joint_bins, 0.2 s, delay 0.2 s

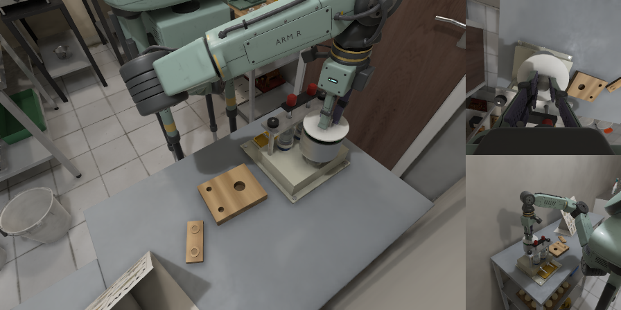R joints 44 119 -64 103 126 -106 51, 610 119 214, 0 0 -100, 32 -95 0, 20. Torso joints 597. Base. Camera 868 -249 609, -56 27 -78, 50 86 -6

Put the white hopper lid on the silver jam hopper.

128 127 127 129 127 129 129 0 128 128 128 128
